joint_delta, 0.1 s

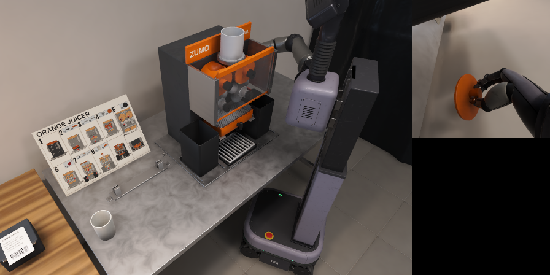R joints 100 70 59 86 42 0 -150, 631 -336 901, 59 -10 -80, 73 50 47, 15, tips 12 24 104, 20 51 105, 5 52 105, -9 37 46. Torso joints 726. Base. Camera 66 1075 1775, 28 -68 -68, -93 -37 0

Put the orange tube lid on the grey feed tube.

R490582632607460653549486t502521492i498490496m499491496r500500500 B500500500
